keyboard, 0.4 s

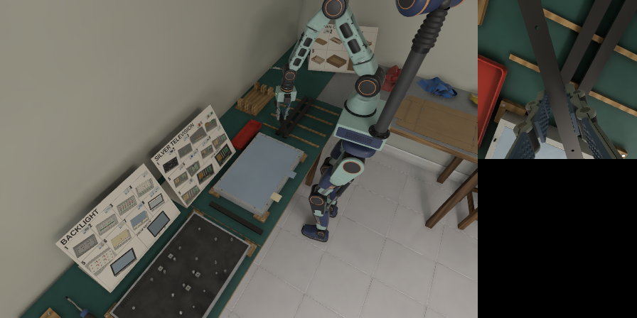R 238 1119 1265, -3 100 2, 99 3 13, 23. Base. Camera 1226, 0 76 65, 100 0 0

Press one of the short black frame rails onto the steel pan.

> a5 f1 s86 i1 q32 l1 x23
